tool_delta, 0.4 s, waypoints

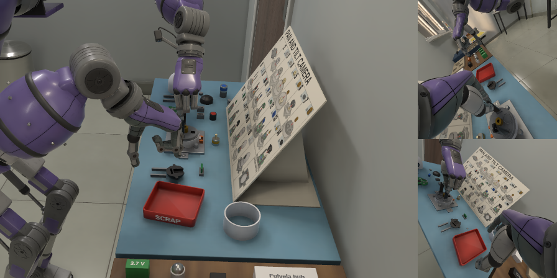R -71 480 663, -1 100 0, 91 1 42, 46, tips 15 5 124, 15 88 125, 7 44 74, -10 40 66. L -37 533 913, 0 100 0, 0 0 100, 0, tips 15 -39 125, 16 -54 126, 7 -45 65, -10 -42 57. Base. Camera 633, 3 55 83, 100 -6 0

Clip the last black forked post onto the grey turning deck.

R500500500t500500500i500500500m500500499r500500500 L500500505503500495500t501492498i501507498r500501501
